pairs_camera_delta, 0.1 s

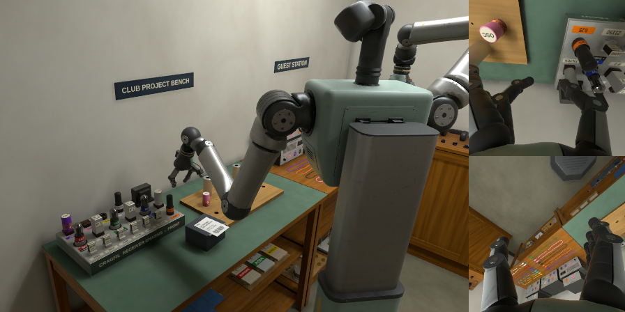R 640 -185 1402, -4 92 38, -99 2 -14, 126, tips 0 -75 145, 23 74 147, 0 74 147, -23 74 147. L -230 108 1465, -27 78 56, -66 27 -70, 43, tips 0 31 144, 23 -102 130, 0 -30 147, -23 -101 131. Base. Camera 845, 4 -92 -38

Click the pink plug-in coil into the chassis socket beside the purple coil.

R: position x=+0 y=+0 z=+0 | L: position x=+43 y=-4 z=+29 rotation rx=+0.4 ry=-0.2 rz=+0.3 grip=+1 thumb thumb_x=+0 thumb_y=+0 thumb_z=+0 index index_x=+0 index_y=+0 index_z=+0 middle middle_x=+0 middle_y=+0 middle_z=+0 ring ring_x=+0 ring_y=-2 ring_z=-2 | base forward=+0 left=+0 turn_left=+0.0
